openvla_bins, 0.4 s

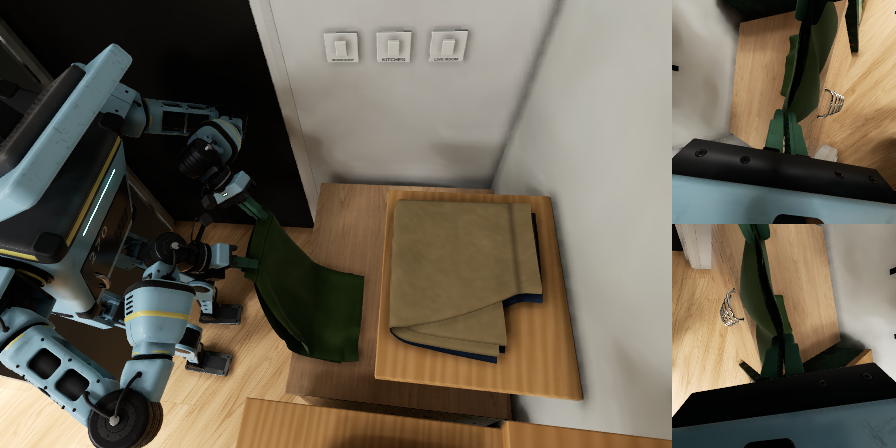R -203 97 984, 70 18 69, 71 -25 -66, 5. L -189 -20 1044, 63 63 45, -71 25 66, 4. Base. Camera 1817, -10 -51 -86

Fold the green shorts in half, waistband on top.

142 128 122 129 130 127 0 144 127 121 127 130 127 0 128 128 128
